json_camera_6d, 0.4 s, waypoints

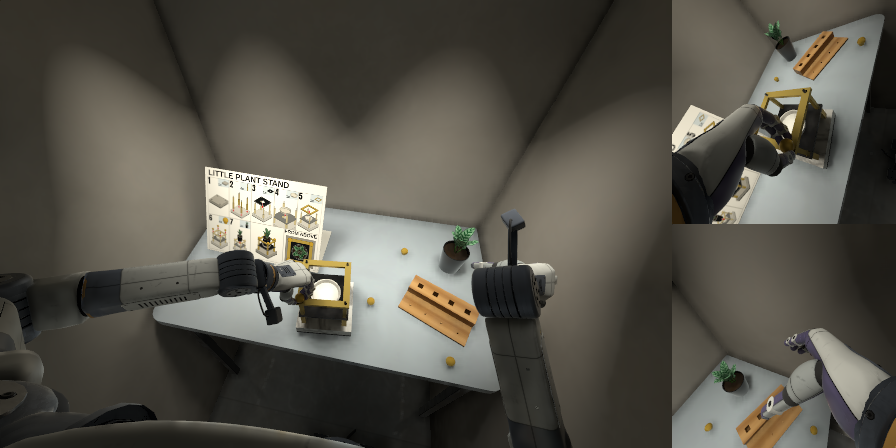R 351 91 570, 6 3 100, 99 8 -7, 96, tips 15 -12 123, 21 106 124, 4 106 125, -13 107 122, -28 104 102. L -93 184 693, -1 66 75, -80 44 -40, 15, tips 15 -32 124, 23 -63 125, 6 -62 125, -10 -44 56, -20 -37 58. Base. Camera 1647, 0 -66 -75
{"right": {"position": [0.351, 0.091, 0.570], "rotation": [0.077, -0.997, 0.023, 0.995, 0.075, -0.066], "gripper": 0.096, "thumb": [0.015, -0.012, 0.123], "index": [0.021, 0.106, 0.124], "middle": [0.004, 0.106, 0.125], "ring": [-0.013, 0.107, 0.122], "little": [-0.028, 0.104, 0.102]}, "left": {"position": [-0.093, 0.184, 0.693], "rotation": [0.594, 0.608, -0.526, -0.804, 0.440, -0.399], "gripper": 0.015, "thumb": [0.015, -0.032, 0.124], "index": [0.023, -0.063, 0.125], "middle": [0.006, -0.062, 0.125], "ring": [-0.010, -0.044, 0.056], "little": [-0.020, -0.037, 0.058]}, "base": [0.000, 0.000, 0.000]}

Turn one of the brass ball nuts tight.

{"right": {"position": [0.351, 0.091, 0.570], "rotation": [0.071, -0.997, 0.014, 0.996, 0.070, -0.062], "gripper": 0.096, "thumb": [0.015, -0.012, 0.123], "index": [0.021, 0.106, 0.124], "middle": [0.004, 0.106, 0.125], "ring": [-0.013, 0.107, 0.122], "little": [-0.028, 0.104, 0.102]}, "left": {"position": [-0.094, 0.182, 0.693], "rotation": [0.053, 0.748, -0.661, -0.999, 0.038, -0.037], "gripper": 0.001, "thumb": [0.018, -0.065, 0.109], "index": [0.021, -0.045, 0.118], "middle": [0.005, -0.044, 0.116], "ring": [-0.010, -0.044, 0.055], "little": [-0.019, -0.038, 0.057]}, "base": [-0.001, 0.000, 0.000]}
